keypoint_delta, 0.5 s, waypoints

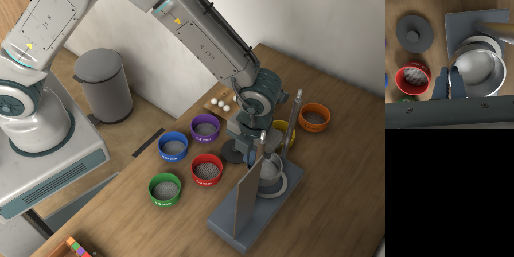R 95 716 459, 0 100 0, 77 0 -64, 4. Base. Camera 822, -4 79 61, 100 5 0

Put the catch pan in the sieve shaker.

R511500490504501497497501503 B500500500
